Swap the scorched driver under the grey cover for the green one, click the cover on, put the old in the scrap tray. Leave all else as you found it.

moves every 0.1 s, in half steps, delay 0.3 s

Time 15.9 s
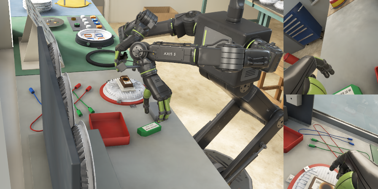C529 R495662598510595469405500469032t515515624i515579625m506544574r490540566l478539560e494655684 L521669525500600500431500573051t515486624i524421625m506420625r490460566l479461560e577613528

hold
L503498502
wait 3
R503516502 L495508507500504500500t500499500i500501500m500501500e494496508
R504534505 L492520511500508500500e490490515
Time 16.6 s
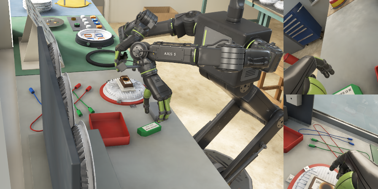C529 R495662598510595469405500469032t515515624i515579625m506544574r490540566l478539560e494656684 L521669526500600500432500573051t515486624i524421625m506420625r490460566l479461560e577613528

R504546508 L492530514500510500500e490492515
R504548505500498500500 L494536513500508500500e488498514
R502544504 L495538507e489508509
R502534501 L499538502502502501500
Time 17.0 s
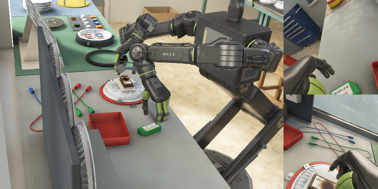C529 R495667599510595469405500469032t515515624i515579625m506544574r490540566l478539560e495657686 L520673527500600500434500575050t515486624i524421625m506421625r490460566l479461560e576612529

R503520500 L503536500
L503528500
L503514500
hold
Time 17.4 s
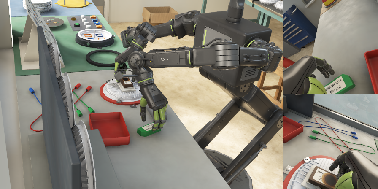C529 R495676600510595469405500468032t515515624i515579625m506544574r490540566l478539560e498662690 L519682528500600500437500578049t515485624i524421625m506421625r490460566l479461560e574614531

hold
Rt500507500i500494500 Lt500494500i500506500m500506500
Rt500513500i500488500 Lt500488500i500512500m500512500
Ri500488500 Lt500488500i500512500m500512500
Rt500505500i500494500 Lt500489500i500505500m500507500
